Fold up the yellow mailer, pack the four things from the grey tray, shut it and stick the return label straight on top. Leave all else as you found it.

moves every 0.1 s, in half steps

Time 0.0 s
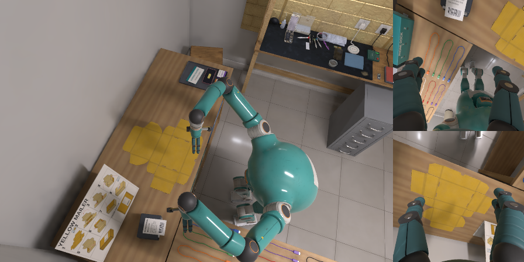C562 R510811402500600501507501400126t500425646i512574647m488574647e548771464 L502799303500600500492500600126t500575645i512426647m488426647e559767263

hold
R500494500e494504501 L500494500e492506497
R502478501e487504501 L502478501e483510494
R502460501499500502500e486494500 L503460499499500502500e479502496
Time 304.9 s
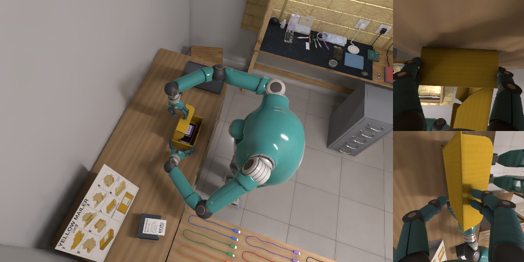C562 R489826448520598494593479471045t500469645i512532647m488531647e541777490 L492864418527553580405500531126t500579643i512425646m488423645e523825312

R530540493499500494500m500499500e509520520
R536536492504500512500i500497500
R540534489510502530500m500497500 Lt500473508i500522506
R537536490512502538500i500495500m500496500
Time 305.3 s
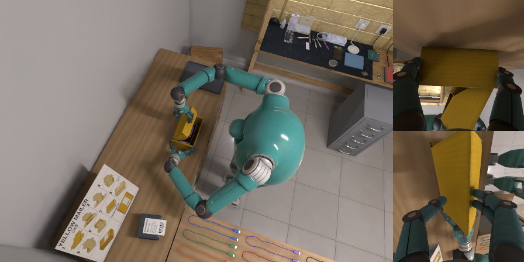C562 R497832445514599496594486470048t500469645i512534647m488533646e544780497 L492864418527553580405500531126t500579643i512425646m488423645e523825313

R534538491512500538500i500494500m500495500
R531536491512500538500i500493500m500494500
R531536491512502538500m500494500
R529536492511502535500i500493499m500493500
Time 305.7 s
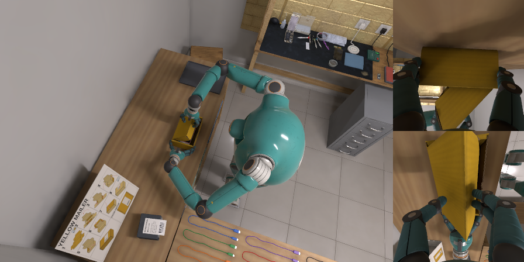C562 R504839443487599505594514470045t500469645i512531647m488532647e549783506 L492864418526553581405500531126t500579643i512425646m488424645e523825312

R525536494509502531500
R518536494507500523500
R515536495505500515500i500497500
R511534497
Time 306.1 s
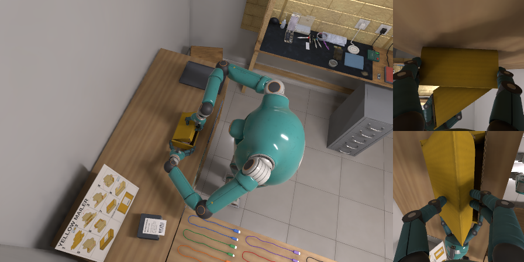C562 R508846442470595509591531472043t500468645i512528646m488529647e550787507 L492864418526553581405500531126t500579643i512425646m488423645e523825312

R508530498501500503500i500498500m500498500
R503522499i500498500
hold
Rm500497499
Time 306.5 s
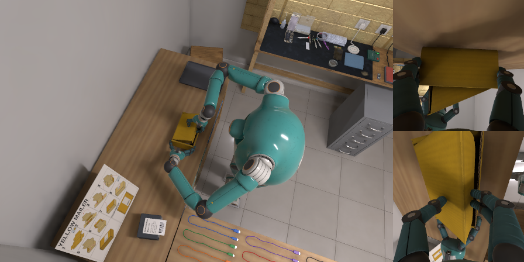C562 R510850441468594510590533472044t500469645i512530647m488530647e551789507 L492864418526553581405500531126t500579643i512425646m488423645e523825312

hold
R497504501499500497500
R502502501495500485500
R504500500490500470500t500501501i500497499
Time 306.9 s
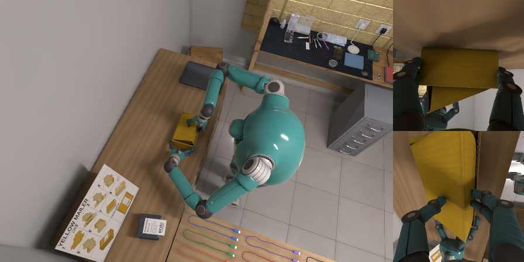C562 R511850441475597508592526471045t500467645i512530647m488530647e551789507 L492864418526553581405500531126t500579643i512425646m488423645e523825312

R502500501488500462500
R502500501488498462500m500497499
R503500499488498462500t500503500i500501500m500500499
R503498499488500462500i500502500m500502500
